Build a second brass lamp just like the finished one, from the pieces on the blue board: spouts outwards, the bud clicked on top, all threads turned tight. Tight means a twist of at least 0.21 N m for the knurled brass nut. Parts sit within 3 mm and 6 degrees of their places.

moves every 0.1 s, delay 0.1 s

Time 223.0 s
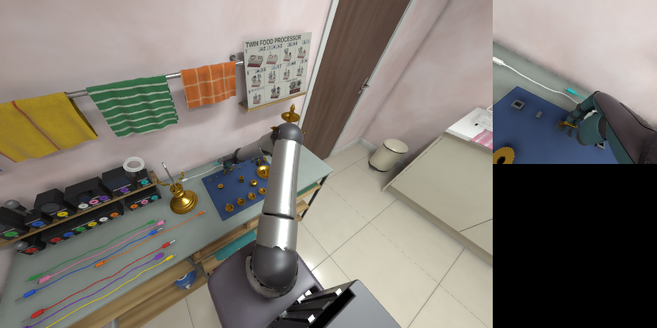C547 R464695421485599492453500588005t515535625i524555627m506556627r490540566l479539559e529581356

Ri499498498m500497498
Rr500500497
Rt501509497i499496498r500500497l500500498
Ri499495498l500500498
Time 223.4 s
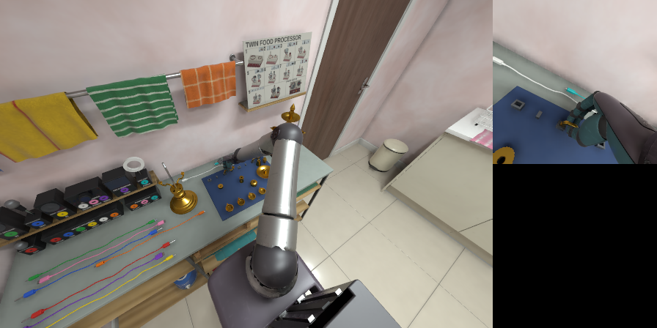C547 R464695420485598492453500588004t515536624i524555626m507556625r490540563l479539557e529581356

Rm499496498r500500497l500500498
Rl500501498
R500498499
R500494499r500501498l500501498
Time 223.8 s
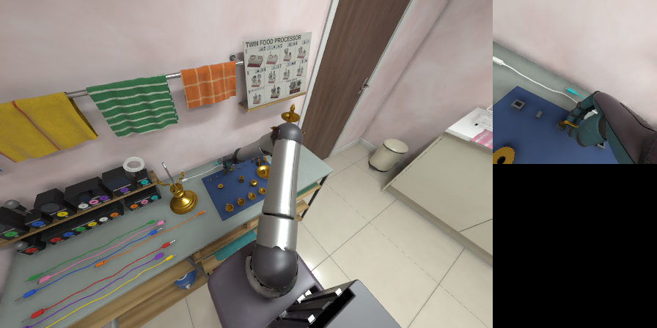C547 R464695420485599492453500588004t515536624i524555626m506556625r490540559l479540554e529581356

R500487499
R500479499
R499471498500501500500r499501498l500501499
R494461491500504500500
